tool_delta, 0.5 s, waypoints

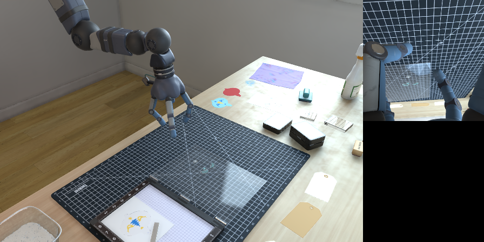R -21 557 839, 16 98 -9, 99 -16 5, 52, tips 0 -34 147, 114 0 129, 0 35 147, -115 0 129. Base. Camera 634, 0 56 83, 100 -1 0

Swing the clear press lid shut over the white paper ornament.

R465488507475488552471t500515499i501500500m500485499r500500500 B500500500
